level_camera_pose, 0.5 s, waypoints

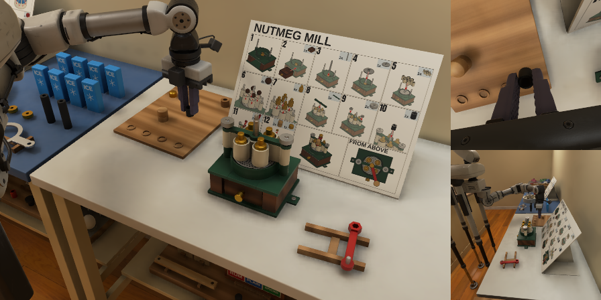R -92 551 908, 0 100 0, 81 0 -58, 18. Base. Camera 645, -1 60 80, 100 1 0
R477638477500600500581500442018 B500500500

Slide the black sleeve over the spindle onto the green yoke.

R502613446500600500586500449000
